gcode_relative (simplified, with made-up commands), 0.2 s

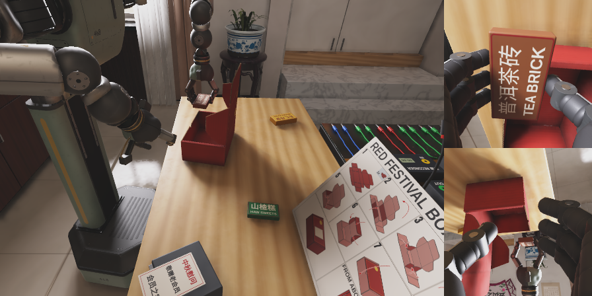R 374 -263 192, 9 64 -76, -99 13 -1, 42, tips 0 -31 145, 23 29 147, 0 29 146, -23 28 147. L 411 126 139, 0 1 -100, 100 -4 0, 51, tips 0 35 145, 23 -34 147, 0 -34 147, -23 -34 147. Base. Camera 618 -817 586, -10 81 -58, 99 15 3

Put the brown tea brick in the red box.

T1 G91 G1 X-0.4 Y-0.3 Z0.1 A0.0 B0.0 C0.0 S40.9
T2 G91 G1 X11.5 Y-42.9 Z-5.0 A0.0 B0.0 C0.0 S36.0
